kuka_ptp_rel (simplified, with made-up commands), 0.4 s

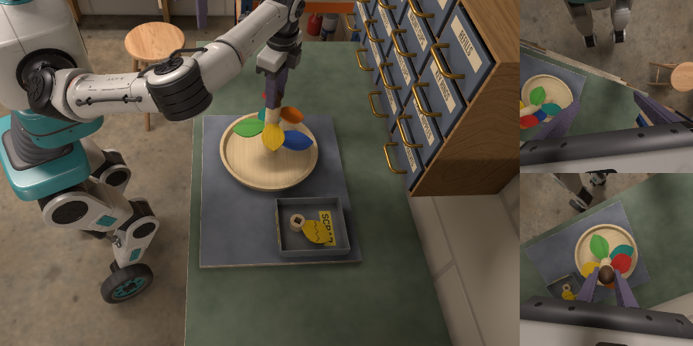R joints -48 130 51 84 -64 89 -93, 494 -360 1036, 0 0 -100, 89 46 0, 34. L joints 121 4 -95 73 -60 97 -111, 440 -28 1103, 0 0 -100, 0 100 0, 128. Torso joints 336. Camera 37 -935 1762, 34 46 -82, 84 -54 5

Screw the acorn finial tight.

R: PTP_REL {A1 2.55, A2 1.48, A3 -4.58, A4 0.10, A5 2.40, A6 -2.24, A7 46.87}
R: GRIP(23.8)
L: PTP_REL {A1 0.08, A2 -0.12, A3 0.05, A4 -0.33, A5 0.07, A6 0.20, A7 -0.14}
SET_torso({t1 -1.5})
